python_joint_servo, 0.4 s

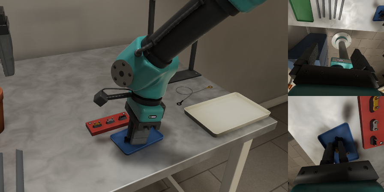R joints -18 57 90 -16 37 -57, 674 -24 21, 0 18 -98, 100 -4 0, 15. L joints -12 20 105 -22 61 24, 561 255 291, 0 0 -100, 0 -100 0, 94. Camera 226 173 423, 78 -37 -51, -40 -91 4
right.servo_j([-0.316, 0.988, 1.577, -0.275, 0.645, -0.988])
right.gripper.move(0.015)
left.servo_j([-0.213, 0.345, 1.836, -0.391, 1.070, 0.422])
left.gripper.move(0.094)

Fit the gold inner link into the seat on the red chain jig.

right.servo_j([-0.316, 0.991, 1.578, -0.278, 0.641, -0.985])
right.gripper.move(0.000)
